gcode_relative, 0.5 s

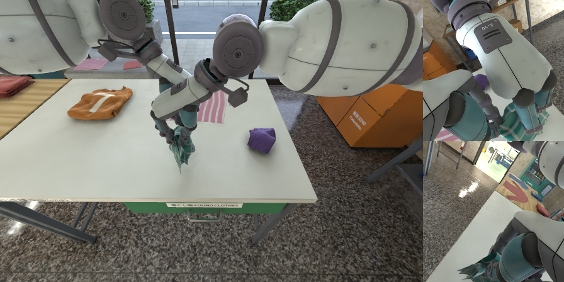R 533 89 958, 0 7 -100, 0 100 7, 0, tips 21 47 154, 29 65 155, 6 65 155. L 609 86 959, -14 7 -99, 1 100 7, 0, tips 19 -47 152, 31 -61 154, 6 -55 151. Base. Head 0 48. Camera 246 0 1270, 67 0 -74, 0 -100 0

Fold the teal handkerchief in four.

T1 G91 G1 X0.3 Y-2.7 Z-4.9 A1.3 B0.0 C0.0 S0.5
T2 G91 G1 X0.4 Y-2.7 Z-5.4 A1.0 B0.1 C-0.5 S0.0
